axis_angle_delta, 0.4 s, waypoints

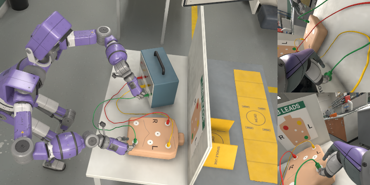R 629 -291 112, 45 65 -61, 82 -57 -1, 16, tips 16 25 124, 15 69 125, 6 43 74, -10 41 65. L 648 66 80, 50 42 -76, -37 89 25, 16, tips 15 -25 124, 15 -69 125, 7 -44 73, -10 -40 66. Base. Camera 705 -997 1353, -5 64 -77, 99 13 5

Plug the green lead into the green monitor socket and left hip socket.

right position: -4.6 -1.0 5.4; rotation: 0.31 0.09 0.95 0.1; gripper: 1.7; thumb: 0.1 0.1 0.0; index: 0.0 0.0 0.0; middle: 0.0 0.0 0.0; ring: 0.0 0.0 0.0
left position: -4.6 -0.7 5.7; rotation: 0.13 0.84 0.52 0.1; gripper: 1.7; thumb: 0.0 0.0 0.0; index: 0.0 0.0 0.0; middle: 0.0 0.0 0.0; ring: 0.0 0.0 -0.1
base: 0.0 0.0 0.0
